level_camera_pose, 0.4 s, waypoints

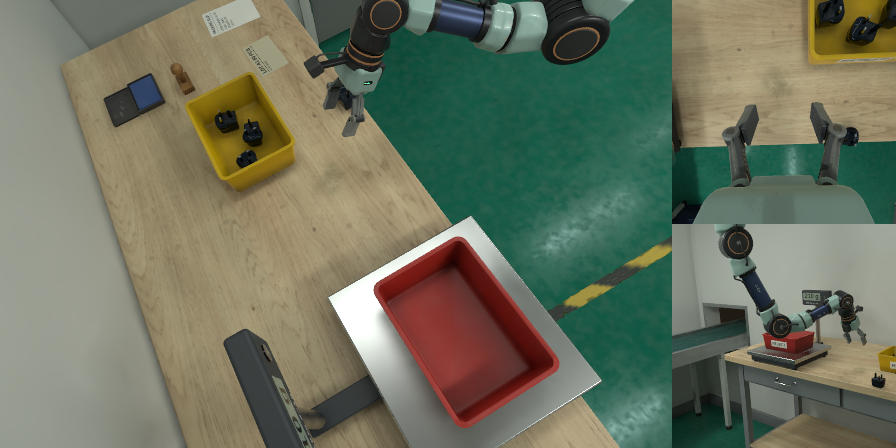R -83 695 554, -41 89 -21, -47 -1 88, 67. Base. Camera 1707, -12 90 42, 99 13 0
R479674389459589479453499588067 B500500500

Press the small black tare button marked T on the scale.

R481661352449581472452500588067
